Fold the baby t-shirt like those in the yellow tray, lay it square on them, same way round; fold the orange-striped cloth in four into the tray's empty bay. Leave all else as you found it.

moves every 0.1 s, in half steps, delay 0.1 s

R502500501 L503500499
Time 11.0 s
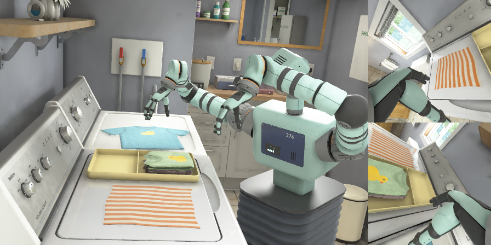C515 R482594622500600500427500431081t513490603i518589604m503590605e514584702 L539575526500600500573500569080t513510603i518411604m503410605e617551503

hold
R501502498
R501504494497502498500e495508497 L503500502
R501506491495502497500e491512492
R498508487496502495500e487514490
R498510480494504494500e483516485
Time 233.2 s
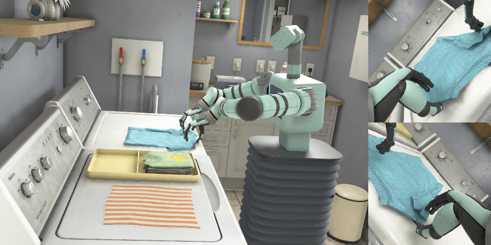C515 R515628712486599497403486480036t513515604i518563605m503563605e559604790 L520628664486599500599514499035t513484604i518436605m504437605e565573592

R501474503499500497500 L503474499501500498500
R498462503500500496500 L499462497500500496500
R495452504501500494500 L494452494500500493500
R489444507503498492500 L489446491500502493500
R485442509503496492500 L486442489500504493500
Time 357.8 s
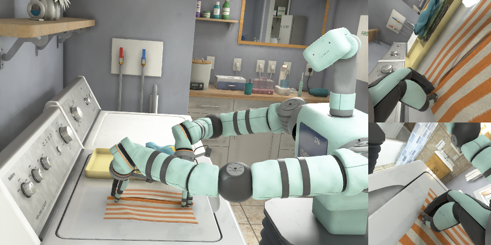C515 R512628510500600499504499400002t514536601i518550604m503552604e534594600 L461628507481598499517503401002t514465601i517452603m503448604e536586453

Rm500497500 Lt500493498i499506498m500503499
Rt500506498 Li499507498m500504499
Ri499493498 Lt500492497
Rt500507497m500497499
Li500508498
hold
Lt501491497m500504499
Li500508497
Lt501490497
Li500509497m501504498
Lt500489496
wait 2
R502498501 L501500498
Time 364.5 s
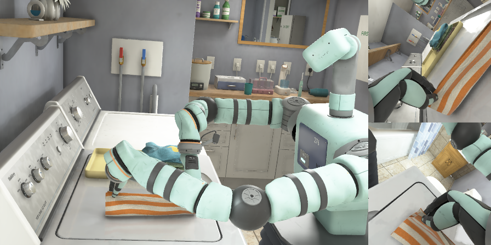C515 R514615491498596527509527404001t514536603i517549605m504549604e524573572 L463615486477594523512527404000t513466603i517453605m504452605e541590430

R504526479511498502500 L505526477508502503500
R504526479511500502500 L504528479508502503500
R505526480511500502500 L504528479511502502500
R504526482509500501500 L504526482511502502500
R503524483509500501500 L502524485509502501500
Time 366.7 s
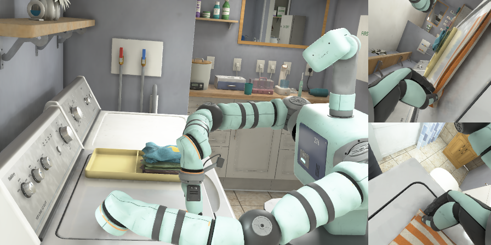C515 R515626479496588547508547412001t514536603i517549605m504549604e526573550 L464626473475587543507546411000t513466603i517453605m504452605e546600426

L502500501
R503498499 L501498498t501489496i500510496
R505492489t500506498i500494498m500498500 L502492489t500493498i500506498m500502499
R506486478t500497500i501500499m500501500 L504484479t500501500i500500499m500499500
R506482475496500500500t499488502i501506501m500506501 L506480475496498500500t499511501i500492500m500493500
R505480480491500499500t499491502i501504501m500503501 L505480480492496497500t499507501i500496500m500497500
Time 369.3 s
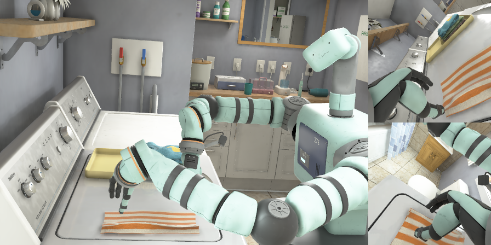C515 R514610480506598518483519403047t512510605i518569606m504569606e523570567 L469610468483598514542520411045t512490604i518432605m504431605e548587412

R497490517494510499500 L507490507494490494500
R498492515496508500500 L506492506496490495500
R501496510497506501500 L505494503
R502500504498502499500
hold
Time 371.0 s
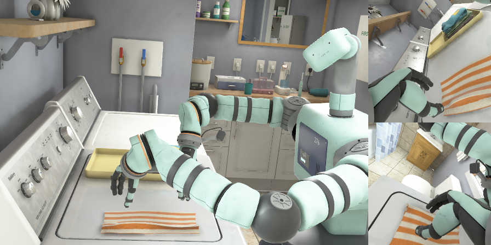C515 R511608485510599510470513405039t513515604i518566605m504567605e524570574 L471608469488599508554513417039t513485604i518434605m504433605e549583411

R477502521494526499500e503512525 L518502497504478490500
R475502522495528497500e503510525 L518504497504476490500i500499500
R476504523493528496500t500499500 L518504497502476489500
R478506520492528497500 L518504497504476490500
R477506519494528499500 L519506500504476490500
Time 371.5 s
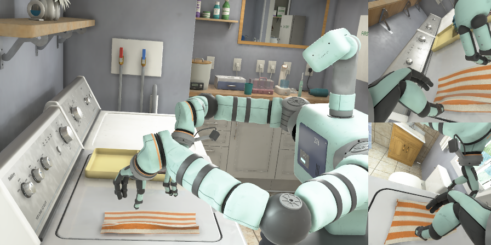C515 R505608490514599501447509415042t513512605i518566605m504567605e524571581 L476608468495599509572510431041t513487604i518434605m504433605e551582406

R478508517494528499500 L519506500504476490500
R479508515493528500500 L520506503504476490500
R480508513493528500500 L520508503504474490500
R477510511493528500500 L523510505506474494500
R473512509494528501500 L525512506508474495500
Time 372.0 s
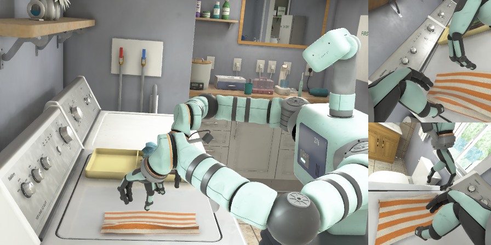C515 R498611494514599490427504432042t513512605i518566605m504567605e525572586 L481611468501599513587505451041t513488604i518433605m504433605e554580403

R472514506494528501500 L527514505508472495500
R472518504494528501500 L528516508506472494500
R475520503494528501500 L525520509506474494500
R477522502493528500500 L522524506508474495500
R483526501492528502500 L517526506508472495500
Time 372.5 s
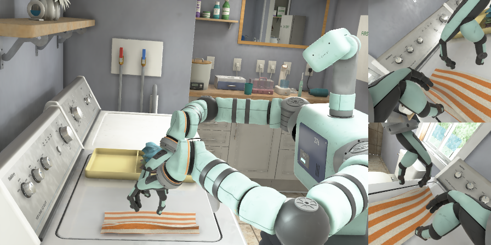C515 R490615495510598482411501454042t513512605i518566605m504567605e526575586 L487615470501598520597504476041t513488604i518433605m504433605e557580399

R490528501493526503500 L514528504507474497500
R496534502497518501500 L510534504504484498500
R500538500500510500500 L503536502501492498500
R502534501 L502532501
R502526501 L503526499
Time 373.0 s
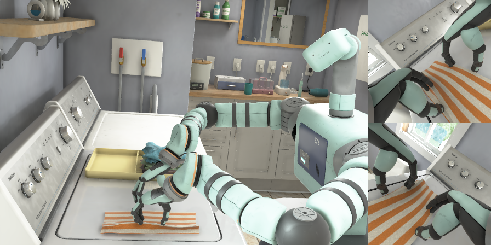C515 R487624495506597477404499471042t513512605i518566605m504567605e526580585 L490624471500597524600502492041t513488604i518433605m504433605e558585399

L502514501
R504504500
hold
hold
L502496504
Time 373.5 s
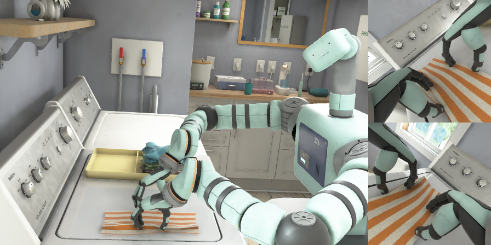C515 R487627495506597477404499471042t513512605i518566605m504567605e526583585 L490627471500597524600502492042t513488604i518433605m504433605e558587400

R500502500 L501492506
L500494507501500498500
R502502501499498497500 L500498507
R502504501 L501502506
R502504501 L502506504499500497500
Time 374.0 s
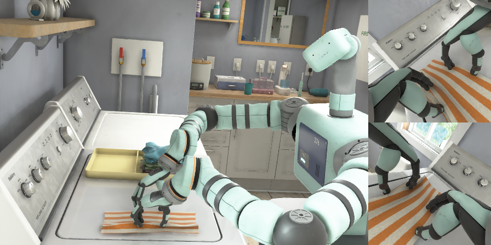C515 R487627495507597476405500470042t513512605i518566605m504567605e526583585 L489626473501597524600501492042t513488604i518433605m504433605e557586400

L502510501
R502504501 L502510501
hold
Rm499499500 L502504501
hold
hold
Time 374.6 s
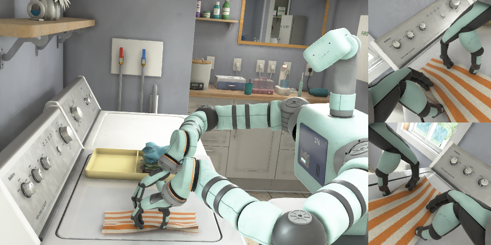C515 R487628495507597476405500470042t513512605i518566605m504567605e526583585 L489627473502597524600500492041t513488604i518433605m504434605e557587401

Rt500502500i500498500m500498500 Lt500498500i500502500m500501501
Rt500504500i500497500m500499500 Lt500494499i500504499m500501500
Rt501511499i500493499m500497500 L502504501499500502500t501488498i499508499m500503499
Rt501517497i500489498m500494499 Lt501483497i499511499m500505499
Rt501516496i500490498m500493499 Li499509499m500505500
Rt500512497i500492499m500493500 L502500501502500501500t501490498i500508499m500505500
Rt500507498i500494499m500494500 Lt500493499i500506499m500505500
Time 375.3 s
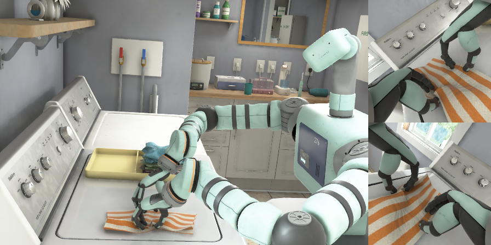C515 R487628495507597477405500470018t514528602i518555604m504561604e526583585 L489628473501597524600501492017t513472602i517444604m504440604e557587401

Rt499491503i500504502m500501502 Lt500494499i500506499m500506499
Rt499491504i500503502m500498502 Lt500495499m500505499
R503502499499502502500t500495502i500502501m500501501 L503500499499500502500t500495498i500504499m500505499
Rt500499501i500499500m500500501 Lt500495499i500504499m500504500
Rt500504500i500496500m500496500 Li500504499
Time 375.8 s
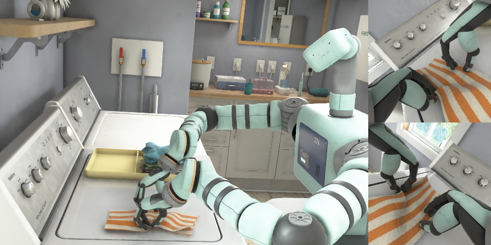C515 R487628495506597476404499470018t513525604i518555605m504556605e526583585 L489628473500597524600502492002t514464601i517451603m504448603e558588401

Lt501495499i500505499m500502500
Rt500504500i500496500m500496500 Lt501494498i500506498m500503499
Rt500504500i500495500m500496501 L502500501501500503500
Lm500502500
R502502501502500501500t500504500i500495500m500496501 Li499507498
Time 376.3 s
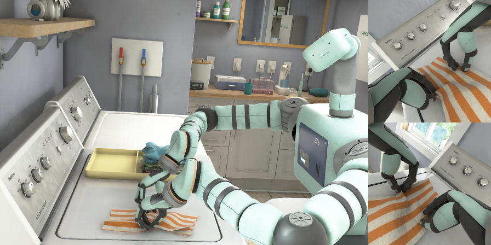C515 R487628495506597476404499471008t513529604i518549605m504551605e526583585 L489628473499597524600503492000t514463601i518452604m504452603e558588400

Rt499505500i500495500m500495500 Lt501494498m500501500
Ri500495500m500495500 Lt501493498m500501500
Rt500505500i500495499m500495500 Li500507498m500502500
Rt500505500i500494499m500496501 Lt501492497i500508497
Rt500506499m500496500
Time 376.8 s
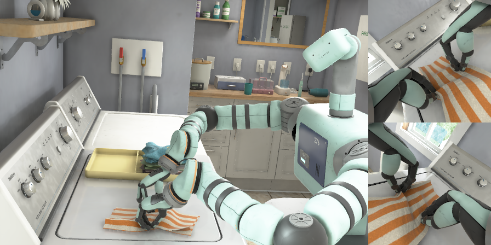C515 R487628495506597477404499471000t513534605i518543606m504544605e526583584 L489628473499597524600503492000t513463602i517452604m504454603e558588400

Rt500507499m500496500 Lt501492497i500509497m500501500
Rt501508497i499496498m500499499
Rt502515495i498492497m500497499
Rt503523491i498487494m500494497 Lt502492497m500501500
Rt503522492i498487494 Li499508497
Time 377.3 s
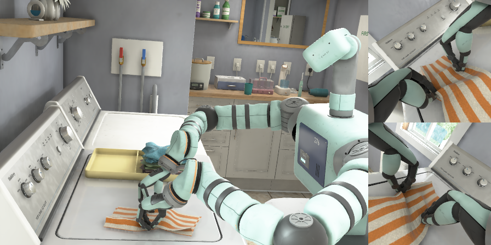C515 R487628495506597477404499471000t511536605i518540605m504540604e526583584 L489628473499597524600503492000t512462602i518453604m504455603e558588400

hold
Rm501496498 Li499506498m500502499
hold
R503496502 L502498501t501505503i500499501m500501501
R503490502 L502496501t501504503i500501501m500502501
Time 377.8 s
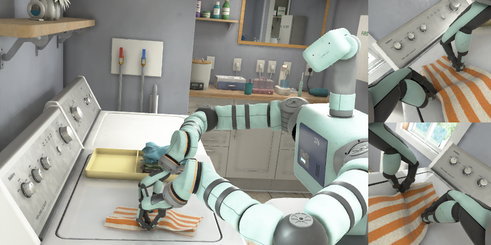C515 R487628495506597477404499471000t511539605i519540605m504539604e526583584 L489628473499597524600503492000t512460601i518455604m504455604e558588400

R502486501 L502494501i500502501m500503501
R503486499502500501500 L502494501t501499501i500504500m500504500
R503486499t503514495i498492496m500499499 L503496499t501497501i500505499m500504500
R502486501502500501500t502507497i499495498 L503496499i500506499m500505500
R502486504502500501500t501496499i500504500m500506500 L502494501t501495500
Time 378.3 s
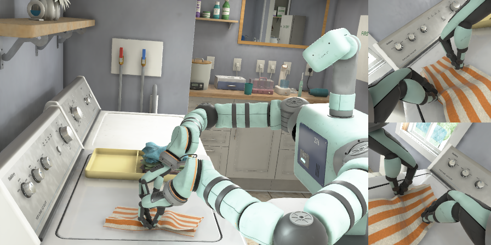C515 R487624495505597478404499471000t512538605i518542605m504540605e526581584 L489626473499597524600503492000t512464605i518457606m503458606e558587400

R504486505502500501500t500493500i500506501m499504501 L502494501t501494498i499503499m500502499
R502490504502500501500t500494499i500505500m499507501 Lt502486495i498508497m501505497
Rt500490500i500508500m500510501 Lt502480493i498513495m501507496
Rt501487500i499512499m500514500 Lt503480492i498514494m501508496
Rt501484500i499516500m501516500
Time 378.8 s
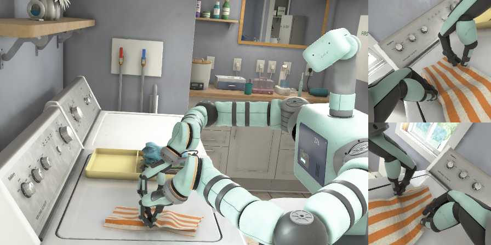C515 R487622496505598479404498471009t512529604i519550606m503550605e526579585 L489625473499597524600503492000t512462605i518458605m504460606e558587400

Rt500484500i499516500m500516500
Lt500500499i499500500m498498500
R502498501t499500500i500499500m500499500 L502498501t499504500i500498501m497496500
R502494501500502500500t500498500i500501500m500501500 L503494499498502499500t499514501i501488502m498485501
R503490502502506501500t500493500i500507500m500507500 L503488499498504499500t500525501i501473502m499475501
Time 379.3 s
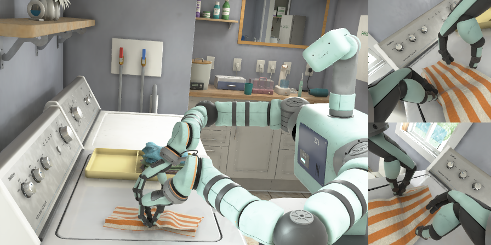C515 R487621496505598479404498471039t512514604i518565606m503565605e526579585 L489625473499597524600503492000t512464605i519456606m503457606e558587400

R505486503502508501500t500490500i500510500m500510500 L503480499497506501500t501529499i500472499m500476499
R505482503502508501500 L504476500496510500500i498479498
R507480504504508500500 L506476499496510500500i498487497m501489499
R508482505504510500500 L506476499496510500500t500505499i499495498
R513484506503510499500 L507474497497510498500
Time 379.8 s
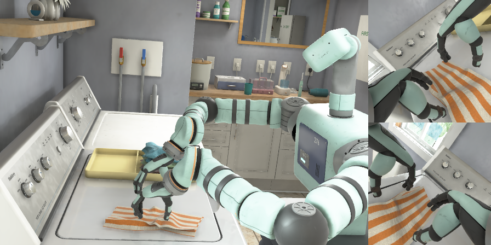C515 R488617497503598481402498478058t512504605i518575606m503574605e525575584 L490619472501598521599502484055t513494604i518426606m503428606e557583400

R515484507501510498500 L509474496497510498500
R517484506501508498500 L508478498496510500500
R517488506503506499500 L508482498497508501500
R516492505501506498500 L507486497498506499500
R510494504 L504490498
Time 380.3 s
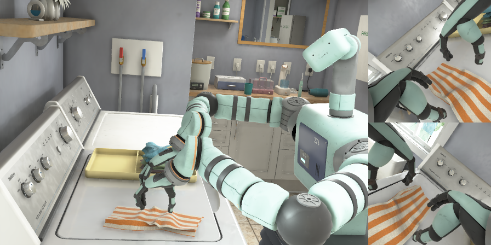C515 R492613498502598483401500486058t512504605i518575606m503574605e525571584 L492613471504598518597501476057t513496604i518426605m504426606e557578399

R506498501
hold
hold
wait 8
R503502499499502502500t500499500i500501500m500501500 L501504503
R503506499499504502500 L499508506502500501500
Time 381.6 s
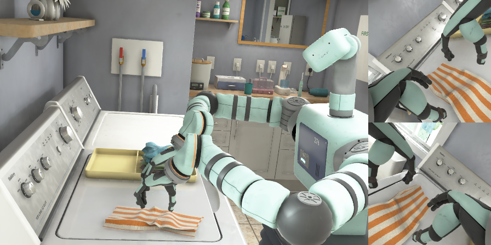C515 R493612498502598482401500487058t512504605i518575606m503574605e525570584 L492612471504598517597500475057t513496604i518426605m504426606e557577399

R504512498498506503500 L496512510503500502500
R503516495496508502500 L495514511505500503500
R503520495496510502500 L495518511505500503500
R504520498495510504500 L495522511505498503500
R504522498495510504500 L496522510
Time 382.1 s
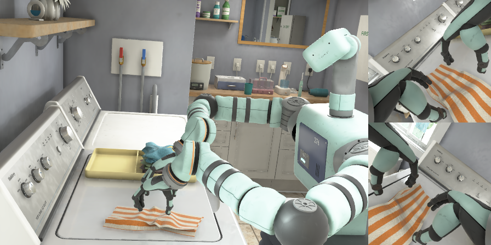C515 R493617497499598480400497495060t512503605i518575606m503575605e525572582 L490617474503598521597503475057t513496604i518426605m504426606e557581400

R504524498496508502500 L497522508503500502500
R504524498499508502500 L497524508503502502500
R502524497500506500500 L499524506500504500500
R501522498500504500500 L501522503
R502520501 L502520501
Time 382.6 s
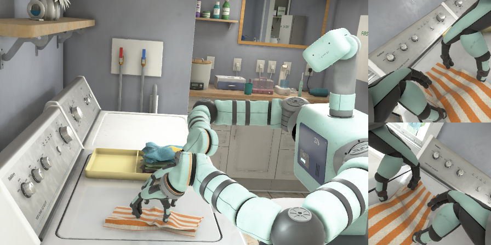C515 R493623496496597478400496502060t512503605i518575606m503575605e525577580 L489623476502597523596504474057t513496604i518426605m504426606e556586401

R503516502 L502516501
R502512501 L502512501
hold
R503502499 L502502501
hold
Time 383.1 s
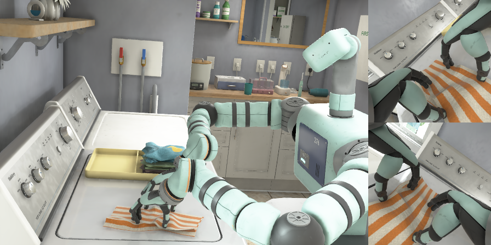C515 R493626496495597478400496502060t512503605i518575606m503575605e525579580 L489626476502597523596504474057t513496604i518426605m504426606e557588401

hold
R502502501 L503502502
R502504501
R502504501 L502504501
R503504499 L502504501
R503506499 L502504501
L502504501
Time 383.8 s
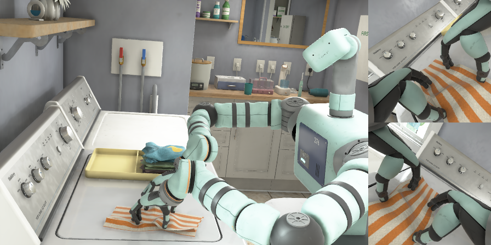C515 R493627496496597478400496502060t512503605i518575606m503575605e525580580 L489627476502597523596504474057t513496604i518426605m504426606e557588402

R500504500 L503504502
R501506498t501500500 L503504502
hold
hold
hold
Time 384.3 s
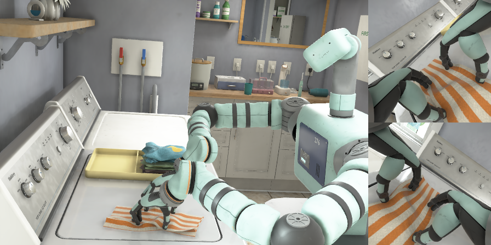C515 R493628496496597478400496502060t512503604i518575606m503575605e525580580 L489628476502597523596504474057t513496604i518426605m504426606e557589402

Lm499499499
L500504500t500501501
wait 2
L502506501500500500500
Lm500501501
Rt501503500i500499500m500497500 Li500503500m501503501
Rt500504500m500499500 Lt500498499i500504500m501504500
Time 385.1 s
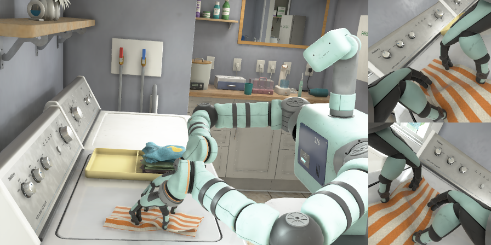C515 R493628496496597478400496502060t512503604i518575606m503575605e525580580 L489628476503597522596503474058t513496605i518426605m503425605e556589402

Rt501511500i500495500m500497500 L503506499i500506500m500505500
Rt501517499i500490500m500495499 Lt500497500m500505500
R500504500501500503500t501518498i500489499m500493499 Lt500494500i500505500m500505500
Rt500516498i500490499m500492499 Lm500505500
Rt500512498i500490499m500491500 Li500505500m500505500
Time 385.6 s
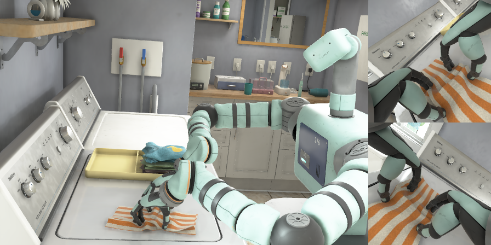C515 R493628496495597478400495502035t514520603i518564605m503569604e525580579 L489628476503597523596504474048t513494604i518433605m504432605e557589402

R502502501499500502500t500509499i500492499m500492500 L502504501501500503500t500494500m500505500
Rt500506499i500493499m500492500 Lt499494500i500505500m500505500
Rm500494500 Lm500505500
Rm500495500 Lt499493500i500504500m500505500
Rt499499501 Lt499495500i500503500m500504500
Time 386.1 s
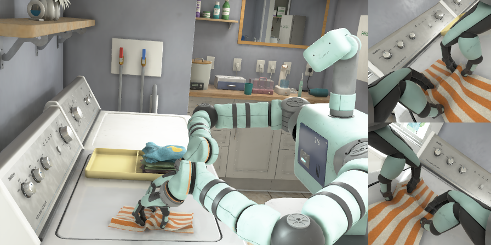C515 R493628496494597477400495502013t514530602i518554604m503557604e525581580 L489628476502597523596504474036t513488604i518440605m504439605e557589402

R502502501501500503500t499500501i500499500m500498500 Lt499493500i500504500m500505500
Rt500506498i500495499m500496499 L500506500501498503500t500496500i500502500m500502500
Rt500508498i500494499 Lt500494499i500504499m500502499
Rt500508498i500494499m500496500 Lt500488498i500508498m500504499
Rt500506498m500497500 Lt501484496i500510497m500505498
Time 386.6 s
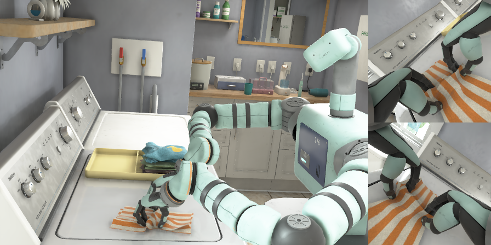C515 R493628496493597478400493502005t514534602i518550603m504552603e525581580 L489628476501597523597505474025t514482604i518445605m504443605e557589402

R500500500499502502500t500507498i500495499m500497500 Lt500486497i500508498m500505499
Ri499494498m500496499 L503502499t500491498i500506499m500504500
R503502499t500508497 Lt500493499i500505499m500504500
Rt501509497i499493498m500496499 L502502501502500501500i499506499m500504500
Lt500494498i499506498m500504499
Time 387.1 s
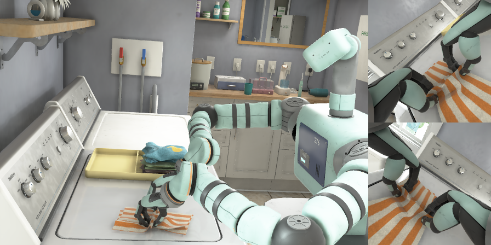C515 R493628496492597477400493503004t513534602i517550604m503550604e525581579 L489628476500597523597506474005t514468602i518453603m504449604e557590401

R502502501 Lt500493498i500507498m500505499
R502502501501500503500m500496499 L501502498499500502500t501492498i500507498
Rt501510497i500493498
Lt500491497i499508497m500504499
Rt501510496i500492497 L502504501i499509497
Rt501511496m501495498 Lm500505499
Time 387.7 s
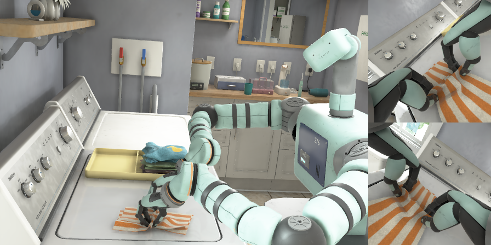C515 R493628496491597478400491503003t514534603i517550604m503550605e525581579 L489628476499597523596507474002t514468603i517454604m504453604e558590401

Lt501490497
Li500509497
hold
Lt501489496i500510496m500505498
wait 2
R500498500 L501500498
R500492500 L501494498
R502482501 L502484501
R503476502 L502474501
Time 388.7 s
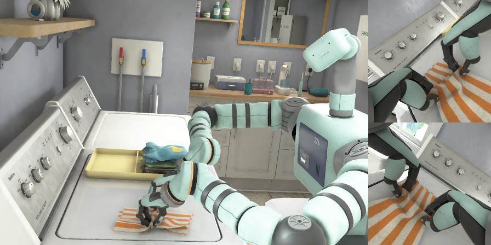C515 R493627496491597478400492503003t514534603i517550604m504549604e525580579 L489627476500597523596507474001t514468603i518455605m504454604e558589401

R502472501499496497500 L502470501500498500500
R500470500 L502470501
R499470502499496497500 L503470499501498498500
R501470503499494497500 L503470499499496497500
R501470503501494498500 L503470499
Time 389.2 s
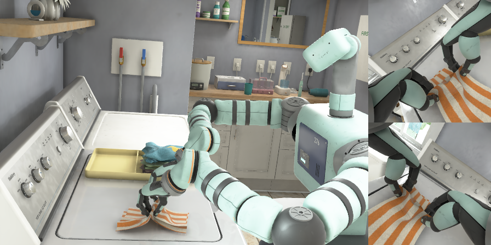C515 R493620496494597477400494500003t514534603i517550604m504549604e525576581 L489620476500597524597506476001t514468603i518455605m504454604e557585401

R499468502501494498500 L503470499500496500500
R499470502 L503470499500496500500
R500470500500496500500 L503470499498496499500
R500470500500494500500 L502470501498496499500
R501470503501494498500 L502470501500496500500
